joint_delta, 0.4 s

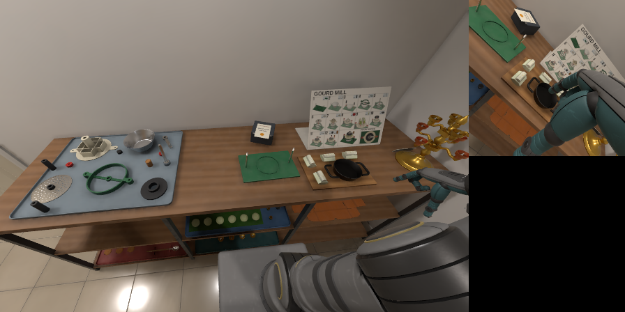R joints 7 -9 -71 101 28 76 -84, 198 -321 275, 0 0 -100, 100 0 0, 61, tips 13 -11 103, 13 89 104, 5 37 65. Torso joints 489. Base. Head -6 47. Camera 18 150 661, 68 -7 -73, -10 -99 0

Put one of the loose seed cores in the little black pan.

R466560481538567458477486t500509501i500490501m500500498 B500500500 E499500
